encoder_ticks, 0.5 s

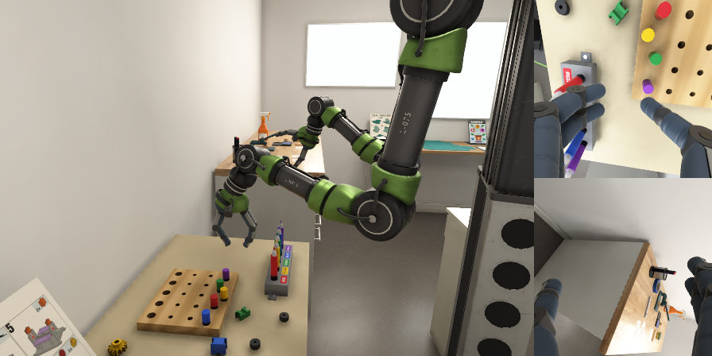R joints 18 3 121 0 -107 0, 569 -374 320, 80 -25 -54, 52 -16 84, 126, tips 0 -75 146, 12 74 147, -12 74 147. L joints -13 2 103 -17 -75 -148, 510 142 167, -9 -4 -100, 95 31 -10, 37, tips 0 27 145, 12 -26 147, -12 -27 146. Torso joints 755. Base. Camera 73 889 594, 40 -87 -28, -91 -42 0
2248,2078,3424,2051,836,2046,126,0,-75,146,12,74,147,-12,74,147,1896,2070,3223,1853,1195,360,37,0,27,145,12,-26,147,-12,-27,146,755,0,0,2048

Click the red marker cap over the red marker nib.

2248,2078,3424,2050,836,2046,126,0,-75,146,12,74,147,-12,74,147,2066,2053,3111,1913,1377,226,37,0,27,145,12,-26,146,-12,-26,147,755,0,0,2048
